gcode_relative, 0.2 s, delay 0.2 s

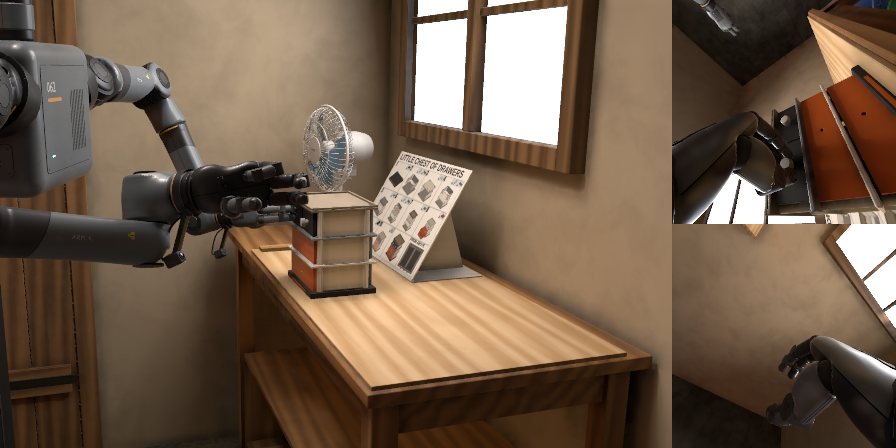R 518 -357 1098, 52 -85 12, 83 53 15, 50, tips 17 14 124, 27 80 125, 6 80 125, -13 40 67. L 489 396 922, 95 32 0, -30 89 -33, 10, tips 17 -30 124, 25 -59 125, 6 -56 125, -13 -41 58. Base. Camera 590 -1274 1262, 1 98 -21, 100 0 1

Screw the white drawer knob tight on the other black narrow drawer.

T1 G91 G1 X0.0 Y0.0 Z0.0 A0.0 B0.0 C0.0 S50.0
T2 G91 G1 X-0.2 Y1.6 Z-0.4 A21.4 B7.2 C1.0 S0.0
T2 M100 (ring) -0.1 -1.0 -1.1
